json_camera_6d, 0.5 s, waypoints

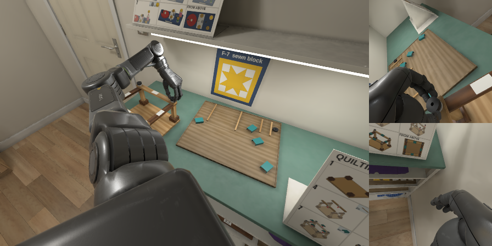R 431 488 103, -24 73 64, 92 -4 39, 96, tips 15 -12 123, 21 106 124, 4 106 125, -13 107 122, -28 104 102. L -59 -126 745, 0 70 71, -82 -40 40, 20, tips 15 -29 124, 24 -65 125, 6 -64 125, -9 -41 57, -21 -41 52. Base. Head 62 46. Camera 618, 0 -69 -72
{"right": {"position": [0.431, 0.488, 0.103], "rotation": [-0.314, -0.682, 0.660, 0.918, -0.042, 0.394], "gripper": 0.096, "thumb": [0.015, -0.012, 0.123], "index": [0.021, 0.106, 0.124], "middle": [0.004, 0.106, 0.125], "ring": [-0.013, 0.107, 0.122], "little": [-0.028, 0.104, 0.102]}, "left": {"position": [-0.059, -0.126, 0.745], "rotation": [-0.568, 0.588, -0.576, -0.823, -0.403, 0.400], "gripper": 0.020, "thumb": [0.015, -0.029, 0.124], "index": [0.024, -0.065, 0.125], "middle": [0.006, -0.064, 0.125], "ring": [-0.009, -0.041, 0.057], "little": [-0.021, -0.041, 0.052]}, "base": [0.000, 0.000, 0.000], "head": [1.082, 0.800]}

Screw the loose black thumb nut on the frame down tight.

{"right": {"position": [0.431, 0.488, 0.103], "rotation": [-0.314, -0.683, 0.660, 0.918, -0.042, 0.394], "gripper": 0.096, "thumb": [0.015, -0.012, 0.123], "index": [0.021, 0.106, 0.124], "middle": [0.004, 0.106, 0.125], "ring": [-0.013, 0.107, 0.122], "little": [-0.028, 0.104, 0.102]}, "left": {"position": [-0.060, -0.129, 0.745], "rotation": [-0.793, 0.438, -0.423, -0.609, -0.569, 0.552], "gripper": 0.006, "thumb": [0.015, -0.044, 0.120], "index": [0.023, -0.058, 0.123], "middle": [0.006, -0.056, 0.122], "ring": [-0.010, -0.043, 0.056], "little": [-0.021, -0.041, 0.052]}, "base": [0.000, 0.000, 0.000], "head": [1.082, 0.800]}
